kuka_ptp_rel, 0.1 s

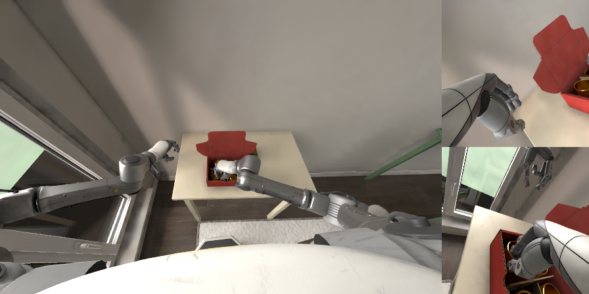R joints 17 34 -58 110 27 -45 11, 480 -39 69, 2 13 -99, 57 82 12, 0, tips 17 41 134, 24 57 136, 6 56 135, -11 46 61. L joints 34 63 -78 115 -23 -37 93, 565 183 193, 34 -16 -93, -83 41 -38, 26, tips 15 -30 134, 26 -72 135, 7 -72 136, -11 -44 71. Torso joints 900. Base. Head -6 53. Camera 129 -7 799, 60 -6 -80, -10 -99 0

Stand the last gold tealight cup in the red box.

R: PTP_REL {A1 -0.14, A2 -0.16, A3 -0.09, A4 -0.53, A5 -0.07, A6 0.44, A7 -0.22}
R: SET_middle({middle_x 0.4, middle_y 1.7, middle_z 1.8})
L: GRIP(25.3)
